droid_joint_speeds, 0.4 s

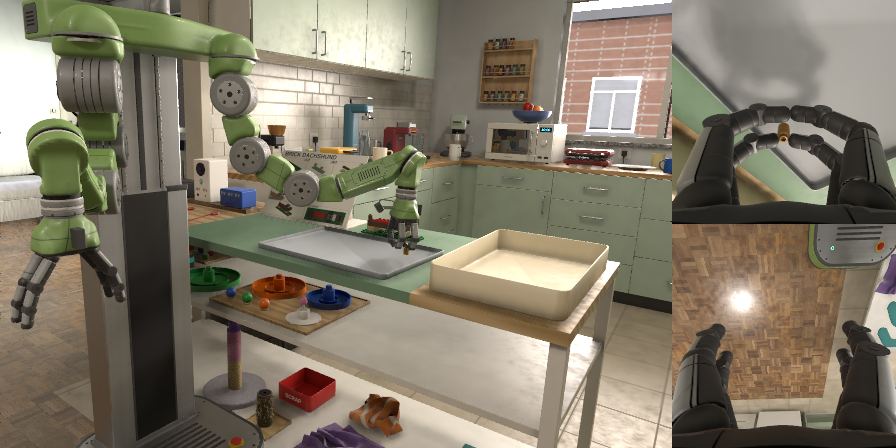R joints 36 -37 84 70 108 162 -18, 353 -395 96, 0 0 -100, 0 100 0, 126, tips 18 -74 147, 18 74 147, -18 74 147, -18 -74 147. L joints 35 15 33 65 117 153 42, 473 467 40, -2 -4 -100, -77 63 -1, 0, tips 18 13 127, 18 -2 124, -18 -13 130, -18 13 130. Torso joints 675. Base. Camera 1162 -743 407, -59 78 -21, 79 61 3

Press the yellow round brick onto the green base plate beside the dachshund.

[0.00, 0.00, 0.00, 0.00, 0.00, 0.00, 0.00, 0.00, 0.000, 0.000, 0.000, 0.000, 0.000, 0.000, 0.000, 0.000, 0.000, 0.000, 0.000, 0.000, 0.41, 0.42, -0.44, -0.03, 0.19, -0.23, 0.83, 1.00, 0.000, 0.000, 0.000, 0.000, 0.000, 0.000, 0.000, 0.000, 0.000, 0.000, 0.000, 0.000, 0.000, 0.000, 0.000, 0.000]
